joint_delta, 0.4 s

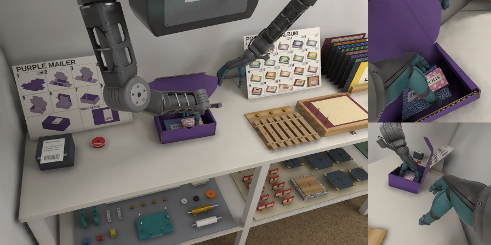R joints 1 76 -71 97 -22 31 55, 172 -317 119, -16 25 -95, 38 91 18, 83, tips 15 -2 125, 21 95 126, 4 96 126, -12 97 122. L joints -24 2 -63 75 115 50 -98, 113 -95 29, 2 0 -100, -97 23 -2, 92, tips 15 9 124, 21 -100 124, 4 -96 125, -13 -91 122. Torso joints 764. Base. Camera -752 426 908, 66 -36 -66, -46 -89 3

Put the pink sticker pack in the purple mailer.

R500500500500500500500501t500500500i500500500m500500500r500500500 L492506502523508507481485t500491501i500508502m500505501r500499500 B500500500
